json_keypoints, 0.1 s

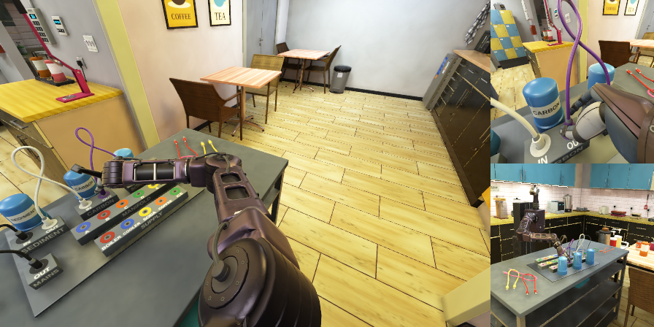R 608 -433 75, 65 24 -72, 34 -94 0, 11, tips 13 22 105, 13 56 106, 6 36 62, -9 34 53, -18 34 48. Base. Head -78 37. Camera 69 -88 507, 16 -78 -60, -98 -20 0
{"arm": {"points": [530.3, -461.9, 161.7, 603.2, -418.8, 75.3, 613.8, -448.0, 75.3], "thumb": [12.8, 22.4, 104.6], "index": [13.1, 56.0, 105.5], "middle": [5.6, 36.2, 62.2], "ring": [-8.8, 33.7, 53.1], "little": [-18.4, 33.5, 48.4]}, "base": [0.0, 0.0, 0.000], "head": [-1.365, 0.647]}

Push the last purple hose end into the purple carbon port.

{"arm": {"points": [530.1, -462.0, 161.5, 603.7, -421.0, 75.0, 612.8, -446.1, 74.9], "thumb": [12.8, 27.4, 104.6], "index": [13.1, 50.0, 105.5], "middle": [5.6, 36.1, 62.2], "ring": [-8.8, 33.8, 54.5], "little": [-17.4, 32.5, 50.4]}}
